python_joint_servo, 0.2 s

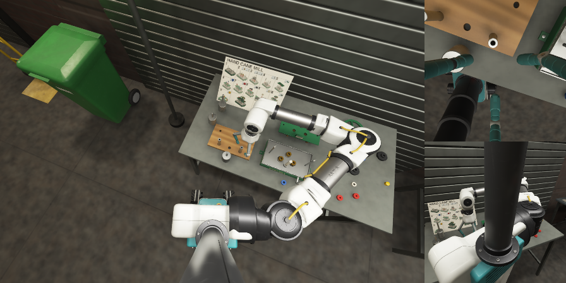R joints 91 55 -99 121 -94 83 5, 378 -171 194, 0 -1 -100, -48 -88 1, 69, tips 0 -41 199, 35 20 199, -35 20 199. Torso joints 468. Base. Camera 34 -8 1147, 36 1 -93, 3 -100 -1
arm.servo_j([1.593, 0.955, -1.736, 2.117, -1.646, 1.456, 0.096])
arm.gripper.move(0.069)
arm.move_thumb(0.000, -0.041, 0.199)
arm.move_index(0.035, 0.020, 0.199)
arm.move_middle(-0.035, 0.020, 0.199)
torso.move(0.468)
base.move(0.000, 0.000, 0.000)

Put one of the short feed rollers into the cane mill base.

arm.servo_j([1.546, 0.778, -1.728, 2.109, -1.683, 1.441, 0.270])
arm.move_index(0.036, 0.021, 0.199)
arm.move_middle(-0.036, 0.020, 0.199)
